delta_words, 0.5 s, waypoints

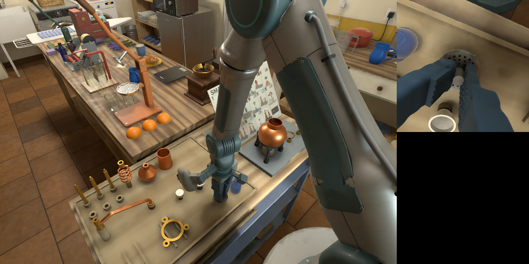R 54 670 437, -1 100 -1, -71 -1 -71, 10. Base. Camera 738, -2 66 75, 100 3 0

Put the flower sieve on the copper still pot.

R right 82 up 112 away 86 tipaway 0 close 10 B500500500
